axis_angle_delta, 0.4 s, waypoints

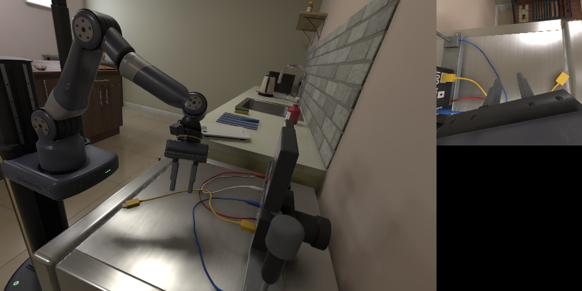R 600 -68 1061, 17 -52 -84, -95 -31 0, 35. Base. Camera 795 -465 1386, -25 88 -40, 93 33 15

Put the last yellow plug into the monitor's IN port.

position: -5.9 0.4 -0.2; rotation: 0.01 0.01 -1.00 25.7
base: 0.0 0.0 0.0
